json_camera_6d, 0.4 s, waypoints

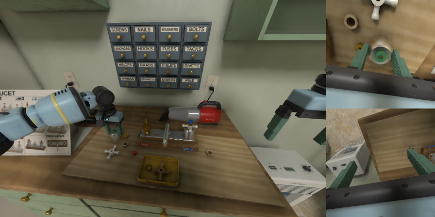R 340 73 280, 0 85 53, -99 -7 10, 110. L -247 124 559, -1 84 54, -99 -8 11, 50. Base. Head 7 32. Camera 456, 0 -84 -54
{"right": {"position": [0.340, 0.073, 0.280], "rotation": [-0.121, 0.527, -0.841, -0.993, -0.066, 0.102], "gripper": 0.110}, "left": {"position": [-0.247, 0.124, 0.559], "rotation": [-0.138, 0.534, -0.834, -0.990, -0.081, 0.112], "gripper": 0.050}, "base": [0.000, 0.000, 0.000], "head": [0.125, 0.567]}

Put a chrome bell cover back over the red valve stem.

{"right": {"position": [0.340, 0.073, 0.280], "rotation": [-0.121, 0.528, -0.840, -0.993, -0.065, 0.102], "gripper": 0.110}, "left": {"position": [-0.247, 0.119, 0.556], "rotation": [-0.138, 0.533, -0.835, -0.990, -0.080, 0.113], "gripper": 0.041}, "base": [0.000, 0.000, 0.000], "head": [0.126, 0.566]}
